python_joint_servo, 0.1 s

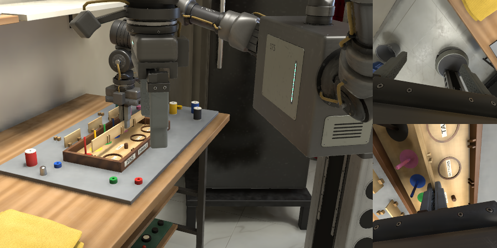R joints 111 42 -121 109 -68 9 95, 504 -319 73, 1 2 -100, -85 52 0, 3. L joints -29 147 36 89 -82 47 125, 499 405 352, 0 0 -100, 0 -100 0, 110. Torso joints 636. Camera 560 926 549, -19 -91 -36, -98 19 2
right.servo_j([1.939, 0.738, -2.117, 1.897, -1.184, 0.162, 1.666])
right.gripper.move(0.003)
left.servo_j([-0.513, 2.560, 0.631, 1.549, -1.427, 0.819, 2.180])
left.gripper.move(0.110)
torso.move(0.636)

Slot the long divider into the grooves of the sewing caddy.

right.servo_j([1.931, 0.741, -2.119, 1.898, -1.179, 0.153, 1.664])
right.gripper.move(0.000)
